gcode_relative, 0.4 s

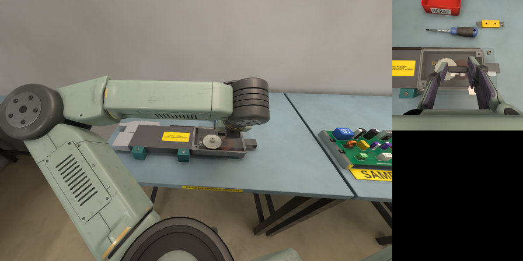R 544 -224 109, 54 -20 -82, -35 -94 0, 43. Base. Head -17 45. Camera 233 -23 457, 68 -21 -71, -29 -96 0

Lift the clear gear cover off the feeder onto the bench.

G91 G1 X-65.4 Y-63.5 Z1.5 A-0.1 B0.1 C0.0 S33.7
